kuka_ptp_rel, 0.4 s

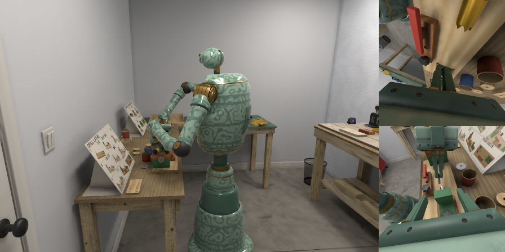R joints 94 11 -137 80 -2 45 -133, 395 47 118, -33 75 -57, 91 41 0, 72. L joints 11 35 -24 117 94 -99 4, 349 143 87, 4 -58 -82, 90 37 -22, 5. Torso joints 439. Base. Camera -365 1502 619, 35 -90 -24, -93 -36 -1

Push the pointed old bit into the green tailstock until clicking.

R: PTP_REL {A1 -0.02, A2 -0.02, A3 -0.01, A4 -0.07, A5 -0.01, A6 0.06, A7 -0.02}
L: PTP_REL {A1 -0.28, A2 -0.69, A3 0.66, A4 -1.51, A5 0.18, A6 1.50, A7 -0.70}
L: GRIP(0.0)
